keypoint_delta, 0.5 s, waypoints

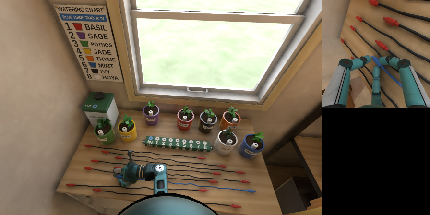R -216 834 272, -69 72 9, 71 70 -8, 22, tips 0 -22 152, 14 8 149, -17 10 151. Base. Head 6 48. Camera 853, 0 75 67, 100 0 0

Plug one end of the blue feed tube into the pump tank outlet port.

R495510499516517493485486496t500531486i471483482m532481479 B500500500
